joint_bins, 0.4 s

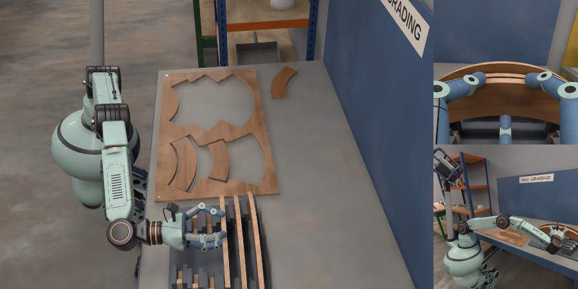R joints 78 68 48 105 84 1, 348 -677 138, 100 -1 0, -1 -88 -47, 67, tips 0 -38 146, 31 20 146, -43 24 146. Torso joints 180. Base. Camera 353 -1494 1115, 0 76 -65, 100 -4 -5

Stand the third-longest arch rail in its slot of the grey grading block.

128 131 126 128 128 126 92 128 128 128 128 128 128 128 128 128 128 128 128 128
